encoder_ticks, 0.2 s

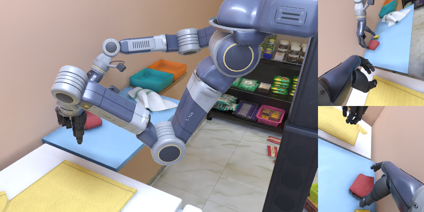R joints -5 68 -67 38 83 -53 -40, 602 123 72, 1 4 -100, 33 94 4, 96, tips 15 -12 123, 24 105 124, 6 105 125, -10 40 66, -21 39 60. L joints 27 31 13 94 34 -115 -66, 453 339 123, 0 0 -100, -70 71 0, 25, tips 15 -27 124, 24 -67 125, 6 -67 126, -10 -40 66, -22 -39 59. Torso joints 641. Base. Camera -77 908 615, 39 -80 -46, -89 -46 5
1988,2817,1284,2481,2988,1445,1596,96,15,-12,123,24,105,124,6,105,125,-10,40,66,-21,39,60,2352,2406,2193,3117,2433,737,1295,25,15,-27,124,24,-67,125,6,-67,126,-10,-40,66,-22,-39,59,641,0,0,2048

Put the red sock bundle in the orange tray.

1973,2802,1293,2450,2991,1461,1568,96,15,-11,123,24,105,125,6,105,125,-10,40,66,-21,39,60,2352,2406,2193,3116,2433,737,1295,25,15,-27,124,24,-67,125,6,-67,126,-10,-40,65,-21,-39,59,641,0,0,2048
